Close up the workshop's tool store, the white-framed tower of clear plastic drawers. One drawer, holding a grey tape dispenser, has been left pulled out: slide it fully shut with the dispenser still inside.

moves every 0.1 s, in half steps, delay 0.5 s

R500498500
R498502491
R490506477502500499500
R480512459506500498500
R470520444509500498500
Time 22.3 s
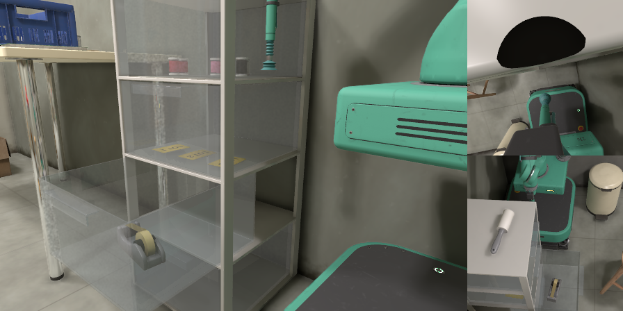C516 R514503412500600500567500575040e577366372

R462526435509500498500
R457530432510498496500
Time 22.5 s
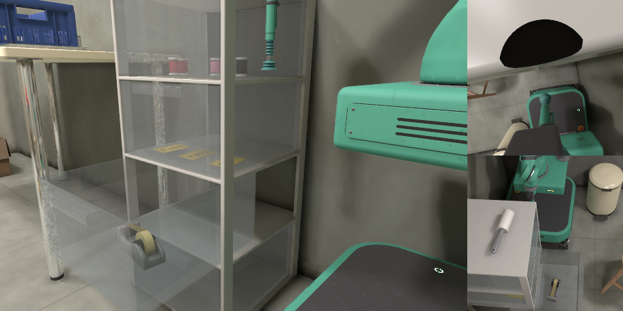C516 R513503411500600500566500575040e577366371

R454532431512498495500
R447536432513500497500
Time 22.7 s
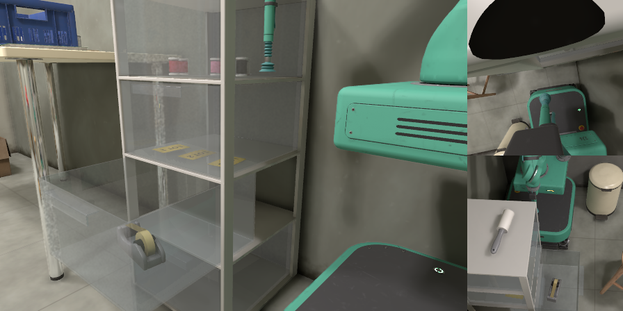C516 R511505407501600502566497575040e576367371

R442540433515500495500
R437544436517500496500
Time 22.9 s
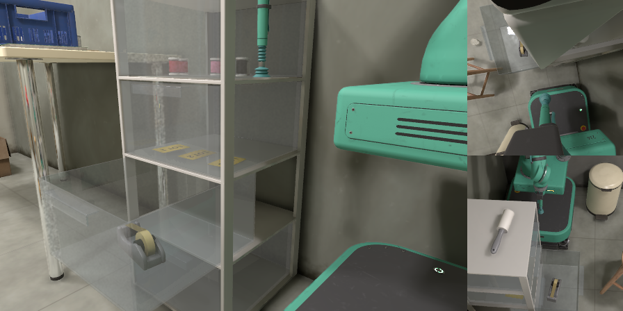C516 R507508400503600506566494574040e573367371

R432550440517500496500
R433552447517498496500
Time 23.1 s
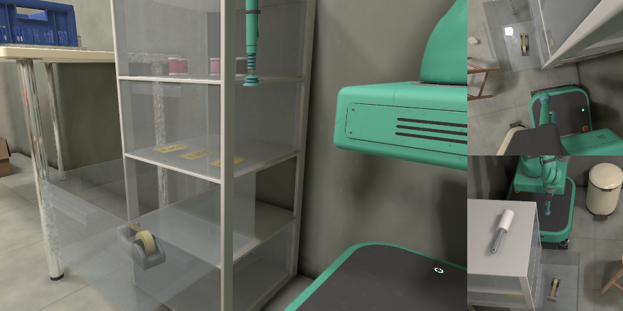C516 R502511392505599512565488575040e566369371

R435552456517498496500
R437550464517500496500
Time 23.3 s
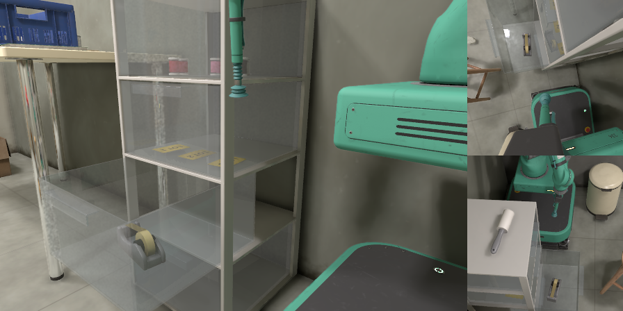C516 R495516385507598518565482574040e557371368

R438550471516500494500
R439552476515498495500
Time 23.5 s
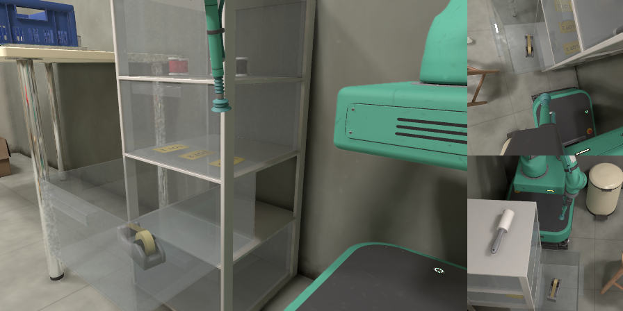C516 R488521378510596525564474572040e545376364

R442554479516498497500
R444552485516498497500
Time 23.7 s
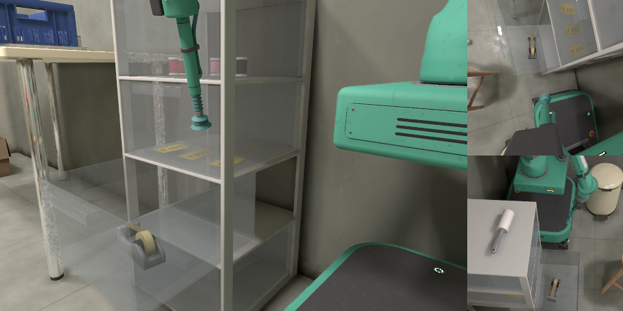C516 R481527373512594532563467570040e534383359

R444552490513498497500
R446552496513498497500
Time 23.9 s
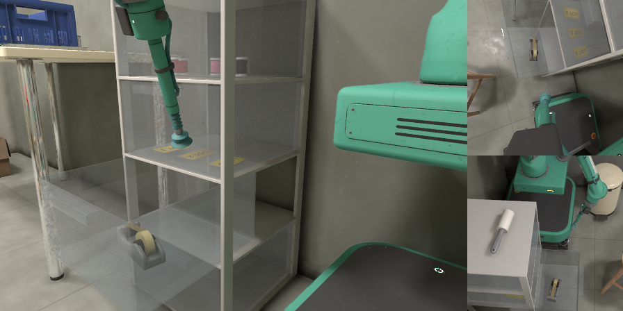C516 R474533370515591539562461568040e524390354

R449554499514498498500
R450556504514498498500
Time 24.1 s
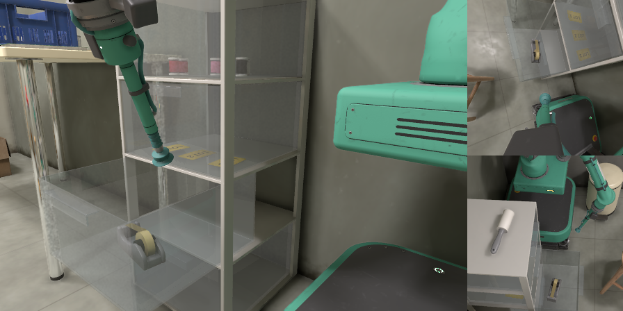C516 R467539367517588544561455565040e515399349

R451558508511498498500
R451560511511498498500
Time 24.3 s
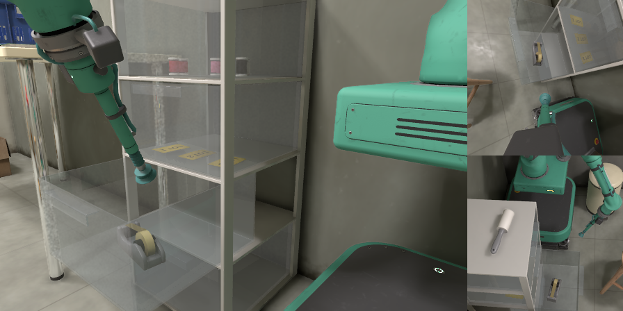C516 R461545366519585549560450563040e508408346

R455560515511498498500
R459560520509498498500
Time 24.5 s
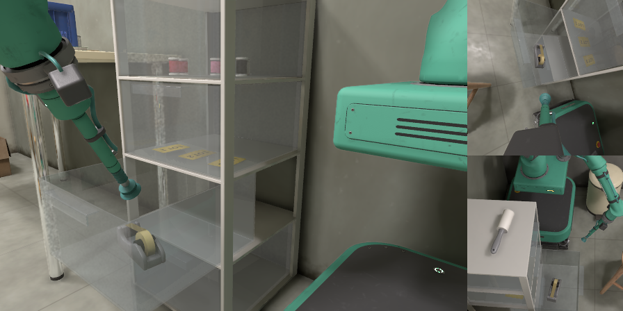C516 R455551366520582554559446560040e502417343

R466550519507498499500
R475540517506498500500
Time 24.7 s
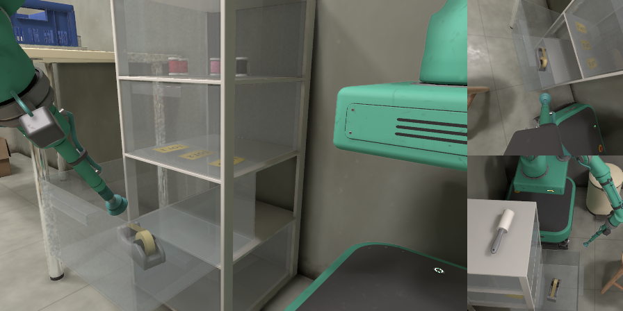C516 R450558367521579558557442558040e497428342

R482528513
R488518510501500502500
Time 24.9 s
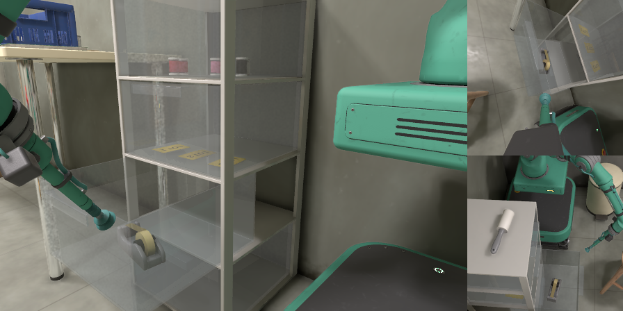C516 R444565368523576561556438555040e493439341

Re511534504
Re513522502
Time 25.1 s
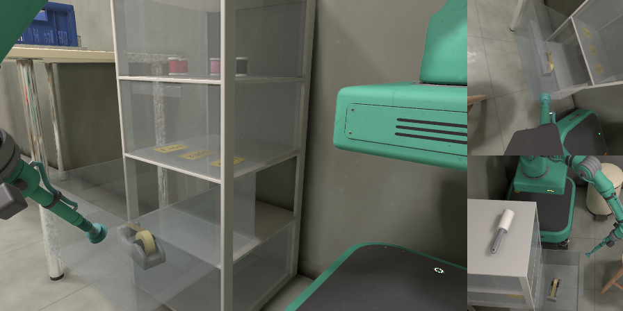C516 R441571370523574563555436553040e491449341

R500498500
hold
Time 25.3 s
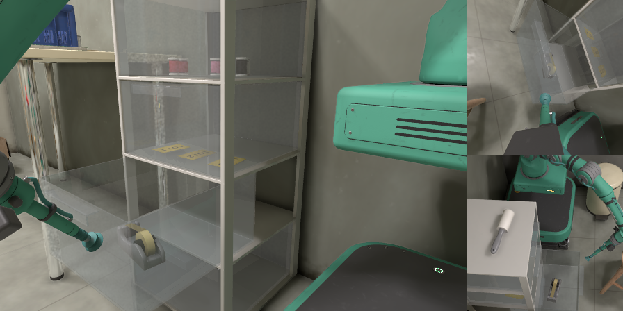C516 R438575372523573565555436553040e490454341

R501498502
R508496509
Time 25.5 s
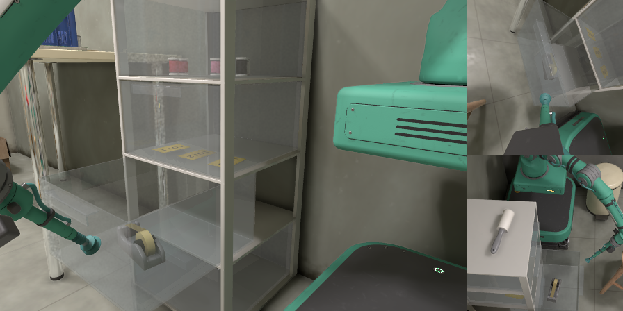C516 R438576373523573565556435552040e489456342

R514496517
R520498523
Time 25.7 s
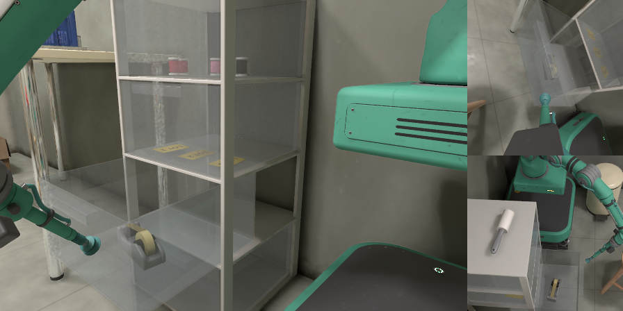C516 R438576373523573565556436553040e489456342

R522498529
R525498532
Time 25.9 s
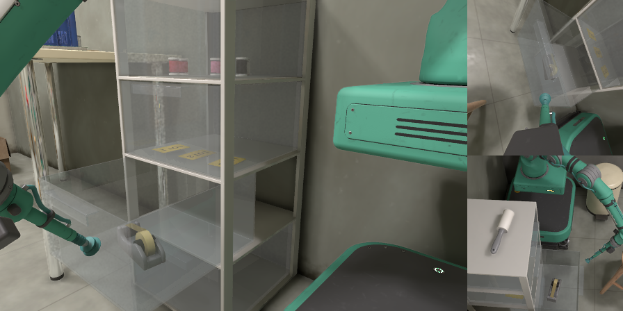C516 R438576373523573565556436553040e489456342

R525496532
R533498541
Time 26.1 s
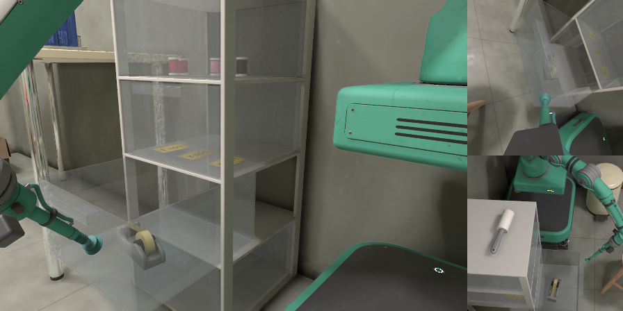C516 R439576374523573565556436553040e489454343

R543498553502500499500
R549498563
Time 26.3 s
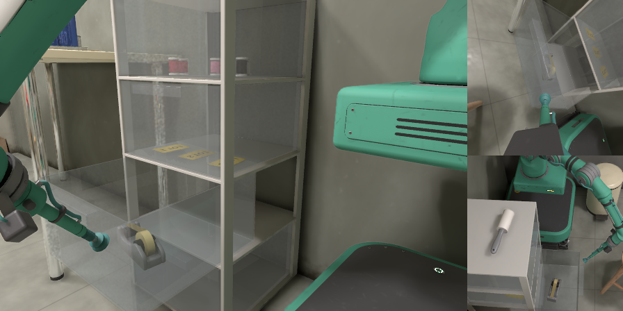C516 R441576377523573565556436553040e490451344

R555498569
R557498572
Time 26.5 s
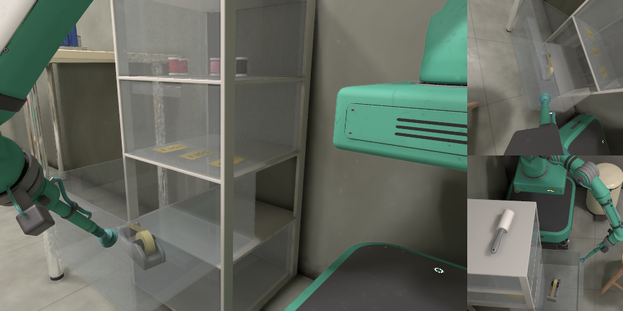C516 R444576380523573565556436553040e490449346

R559498571
R557498572
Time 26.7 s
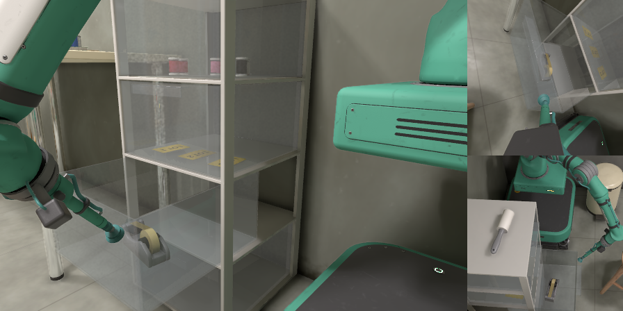C516 R448576386523572565555435553040e491445348

R557498572
R555498569
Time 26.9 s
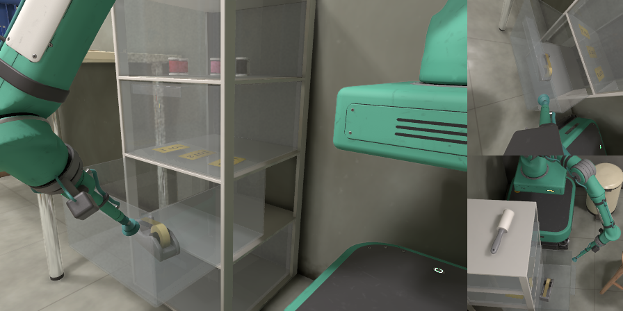C516 R453575393523572565555435553040e492442352

R552498563
R544498554
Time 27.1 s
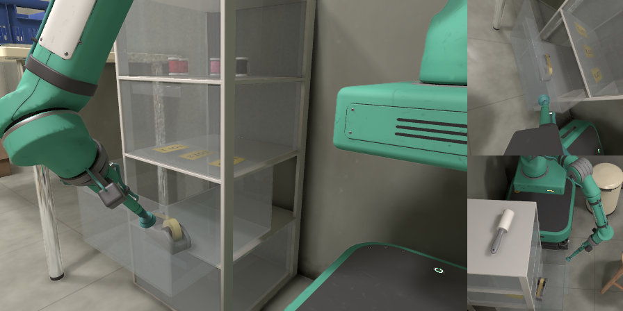C516 R459575400522572565555435553040e493438356

R536498545
R529498536
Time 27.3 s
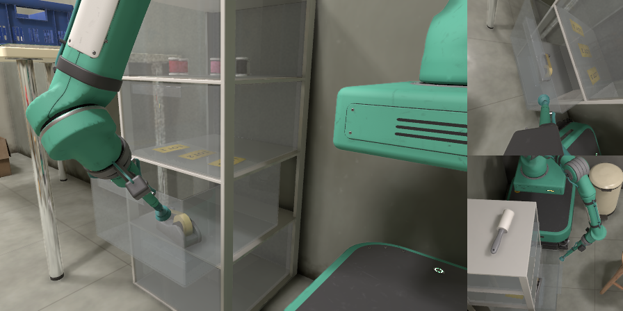C516 R465575408522572565555435553040e494435361

R523500530
R519500526
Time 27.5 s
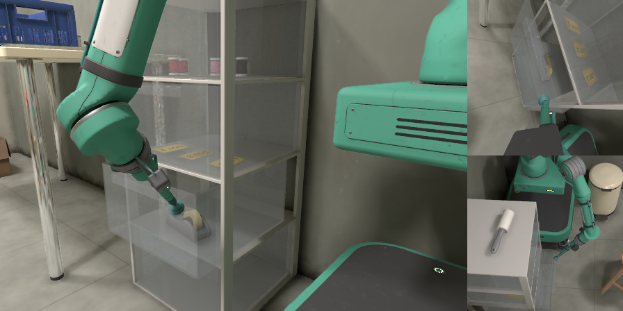C516 R470575414522572565555435553040e495433365

R520498523
R516498518
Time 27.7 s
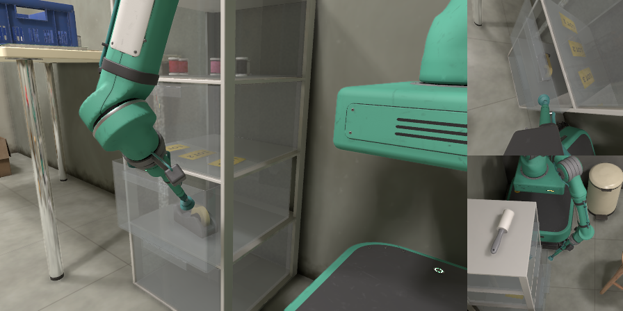C516 R474575419523572565555435553040e496432369

R512498514
hold
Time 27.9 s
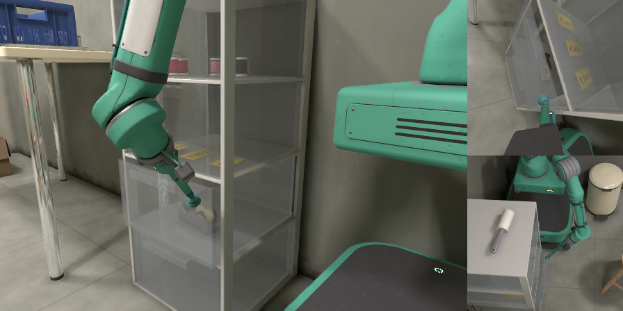C516 R477575422523572565555435553040e497431371

hold
hold
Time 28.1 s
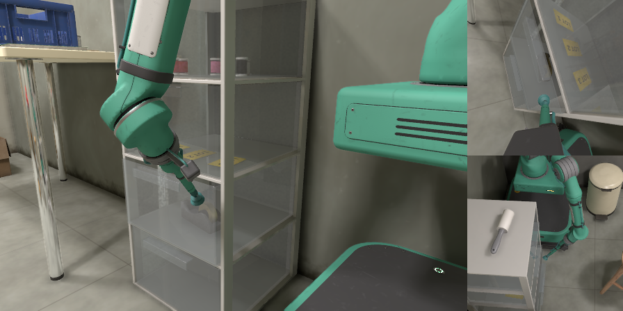C516 R478575424523572565555435552040e498431372

R495494491
R487486479
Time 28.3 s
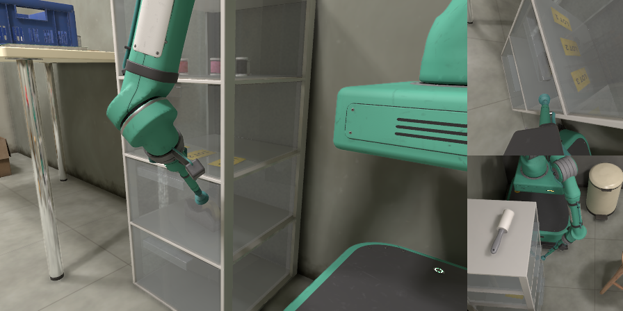C516 R480576426523572565555435552040e498431373

R477478462
R468470448
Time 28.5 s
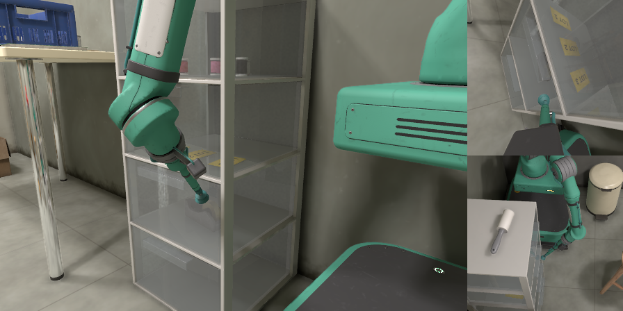C516 R480575426523572565555435552040e498430373

R461466436
R461464433
R466468439
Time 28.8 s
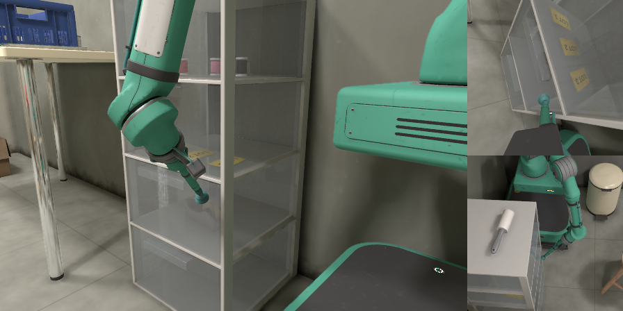C516 R479575424523572565555435552040e498430372

R475474453
R482482468
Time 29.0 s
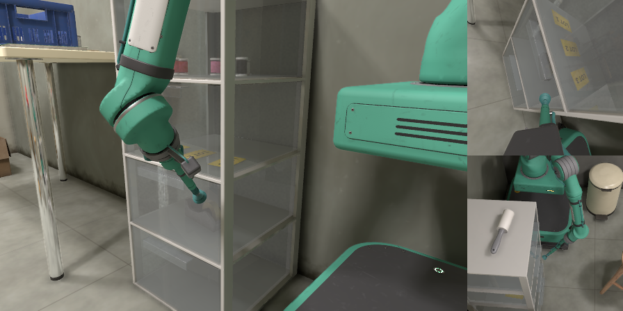C516 R476572420523572565555435552040e498428368

R489488481
R495494491
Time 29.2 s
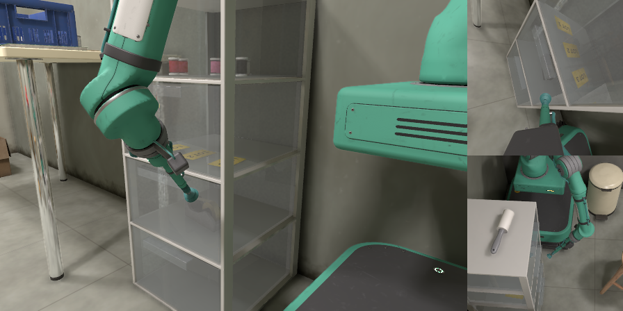C516 R472569413523572565555435552040e498427363

hold
R500498500
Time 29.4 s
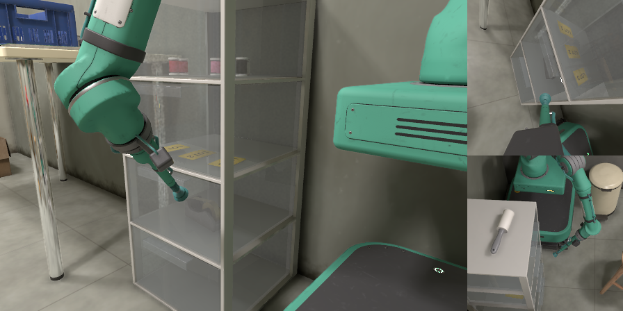C516 R468565406523572565555435552040e498426359

hold
hold
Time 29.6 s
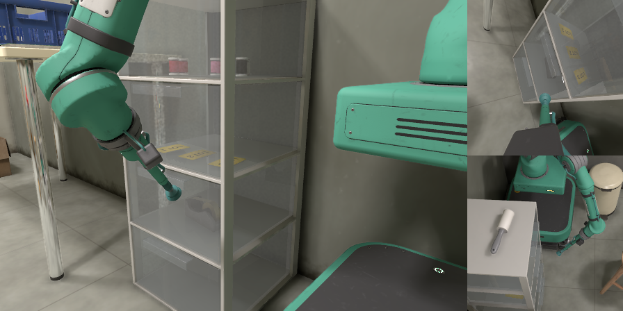C516 R466564403523572565555435552040e498426358

hold
hold
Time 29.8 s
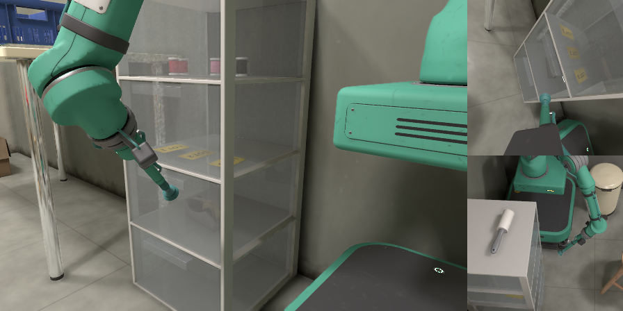C516 R466563402523572565555435552040e498426358

R501496502
hold
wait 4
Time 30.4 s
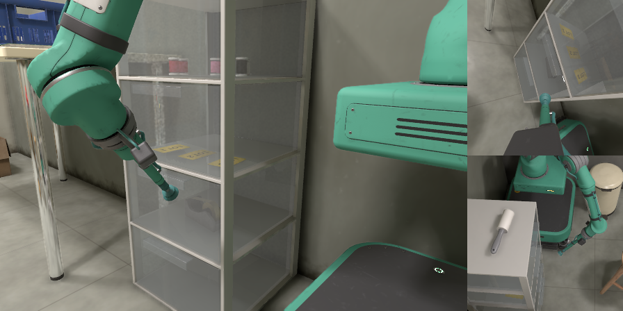C516 R466563402523572565555435552040e498426358

hold
hold
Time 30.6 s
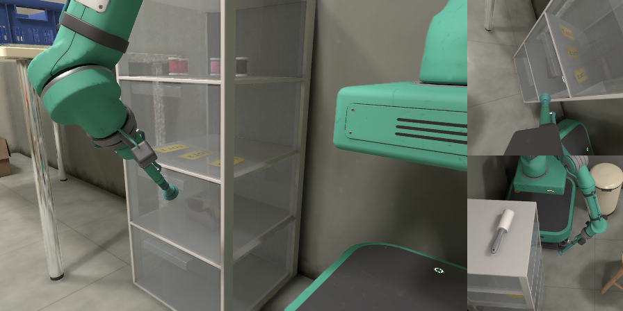C516 R466563402523572565555435552040e498426358

hold
hold
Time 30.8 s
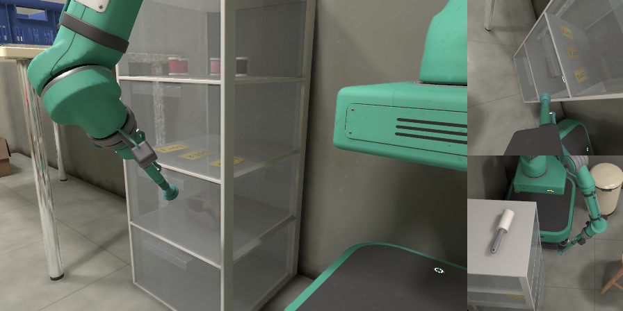C516 R466563402523572565555435552040e498426358

hold
hold
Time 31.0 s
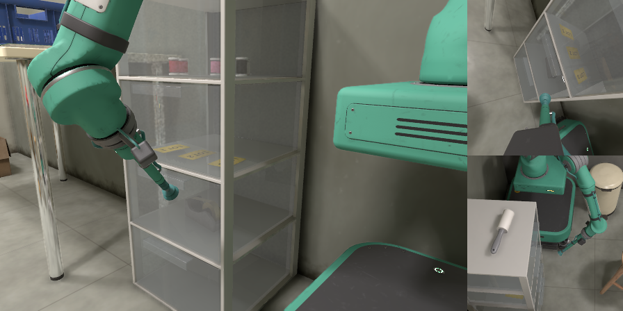C516 R466563402523572565555435552040e498426358

hold
hold
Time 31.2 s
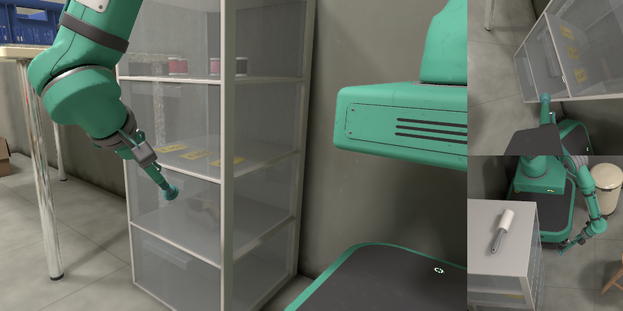C516 R466563402523572565555435552040e498426358

done
